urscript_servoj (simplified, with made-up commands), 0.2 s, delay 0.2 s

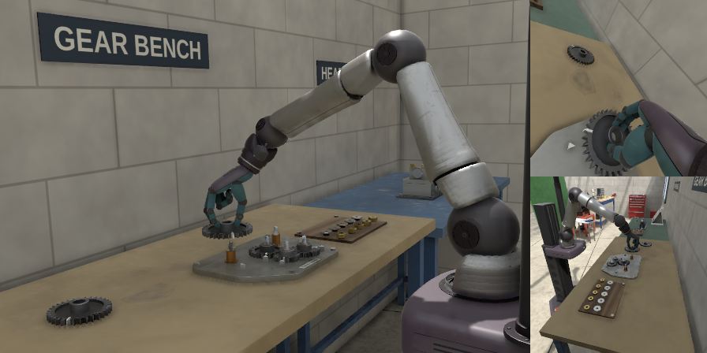R joints 14 30 10 85 31 42 -63, 629 25 963, 0 0 -100, 78 62 0, 27, tips 16 25 124, 24 67 125, 6 66 125, -10 43 55, -22 42 51. Torso joints 597. Base. Camera -191 924 1241, 61 -78 -14, -79 -61 -3
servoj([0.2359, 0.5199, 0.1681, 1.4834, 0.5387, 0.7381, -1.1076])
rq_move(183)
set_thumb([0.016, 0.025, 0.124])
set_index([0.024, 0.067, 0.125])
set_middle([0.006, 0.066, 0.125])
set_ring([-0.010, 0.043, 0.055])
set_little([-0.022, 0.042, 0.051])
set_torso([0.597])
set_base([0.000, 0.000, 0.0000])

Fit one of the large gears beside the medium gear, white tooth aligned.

servoj([0.2919, 0.5709, 0.2016, 1.4625, 0.5631, 0.7594, -1.2244])
rq_move(223)
set_thumb([0.018, 0.057, 0.112])
set_index([0.021, 0.052, 0.120])
set_middle([0.006, 0.051, 0.118])
set_ring([-0.010, 0.044, 0.055])
